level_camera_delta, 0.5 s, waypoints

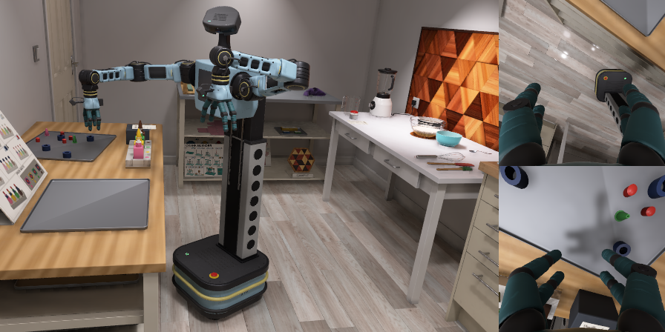R -688 538 1931, 2 100 0, -52 1 85, 56, tips 18 -36 131, 19 36 131, -19 36 131, -19 -35 131. L -81 359 1437, 0 100 0, -66 0 76, 112, tips 19 66 131, 19 -66 131, -19 -66 131, -19 66 131. Base. Camera 1482, 2 33 94, 100 -7 0

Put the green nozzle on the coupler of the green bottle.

R416543542500530501501t500500500i500501500m500500500r500500500 L500500500 B500500500
